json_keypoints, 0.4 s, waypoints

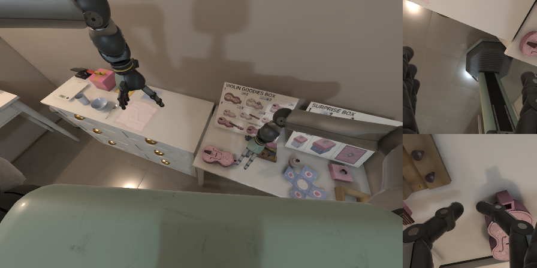R 440 -244 86, 2 10 -99, -88 48 3, 15, tips 0 -17 145, 23 97 134, 0 16 147, -23 100 131. L 494 263 394, 0 0 -100, 0 -100 0, 126, tips 0 76 145, 23 -74 147, 0 -74 147, -23 -74 147. Base. Camera 123 4 798, 51 3 -86, 6 -100 0
{"right": {"points": [438.2, -256.0, 205.3, 455.7, -252.2, 85.4, 425.0, -235.6, 86.5], "thumb": [0.0, -17.1, 144.6], "index": [23.0, 96.9, 134.1], "middle": [0.0, 15.5, 146.7], "ring": [-23.0, 100.3, 131.2]}, "left": {"points": [494.4, 263.0, 513.8, 494.2, 189.9, 393.9, 494.2, 336.0, 393.8], "thumb": [0.0, 75.7, 144.9], "index": [23.0, -74.0, 146.6], "middle": [0.0, -74.0, 146.6], "ring": [-23.0, -74.0, 146.6]}, "base": [0.0, 0.0, 0.000]}

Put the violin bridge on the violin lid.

{"right": {"points": [434.3, -345.1, 200.6, 444.6, -344.7, 79.8, 432.2, -312.1, 83.9], "thumb": [0.0, -16.6, 143.9], "index": [23.0, 99.6, 131.5], "middle": [0.0, 15.9, 146.8], "ring": [-23.0, 103.2, 128.5]}, "left": {"points": [494.4, 263.1, 513.7, 494.2, 189.9, 393.8, 494.2, 336.0, 393.6]}}
